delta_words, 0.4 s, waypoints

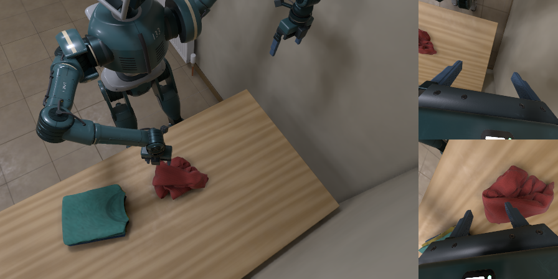R -115 1090 420, -1 100 1, 100 1 -6, 72. L 340 754 751, 0 100 0, 85 0 53, 110. Base. Camera 2010, 7 90 43, 100 -8 0

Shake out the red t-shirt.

R down 61 tipaway 0 L right 0 B500500500
